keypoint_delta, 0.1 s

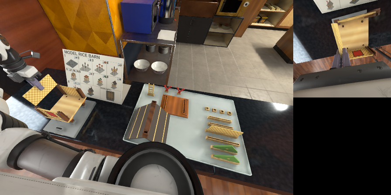R -529 415 387, 0 100 -1, 98 0 -22, 4. Base. Head 8 52. Camera 650, 0 79 61, 100 0 0

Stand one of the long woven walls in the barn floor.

R500513499504500499496500501 B500500500
